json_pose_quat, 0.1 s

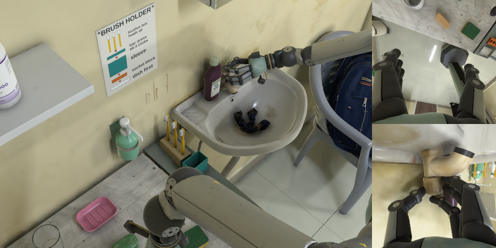R 725 -375 175, 79 54 -30, -56 83 0, 33, tips 0 -25 144, 23 23 147, 0 25 146, -23 -5 141. L 459 445 339, 0 0 -100, 0 -100 0, 126, tips 0 76 145, 23 -74 147, 0 -74 147, -23 -74 147. Base. Camera 232 756 1259, 34 -57 -75, -85 -53 1
{"right": {"position": [0.725, -0.375, 0.175], "rotation": [0.564, -0.237, 0.771, 0.176], "gripper": 0.033, "thumb": [0.000, -0.025, 0.144], "index": [0.023, 0.023, 0.147], "middle": [0.000, 0.025, 0.146], "ring": [-0.023, -0.005, 0.141]}, "left": {"position": [0.459, 0.445, 0.339], "rotation": [0.000, 1.000, 0.000, -0.001], "gripper": 0.126, "thumb": [0.000, 0.076, 0.145], "index": [0.023, -0.074, 0.147], "middle": [0.000, -0.074, 0.147], "ring": [-0.023, -0.074, 0.147]}, "base": [0.000, 0.000, 0.000]}

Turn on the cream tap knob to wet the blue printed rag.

{"right": {"position": [0.730, -0.371, 0.175], "rotation": [0.558, -0.266, 0.762, 0.193], "gripper": 0.018, "thumb": [0.000, -0.003, 0.135], "index": [0.023, 0.005, 0.141], "middle": [0.000, 0.010, 0.142]}, "left": {"position": [0.460, 0.445, 0.339]}}
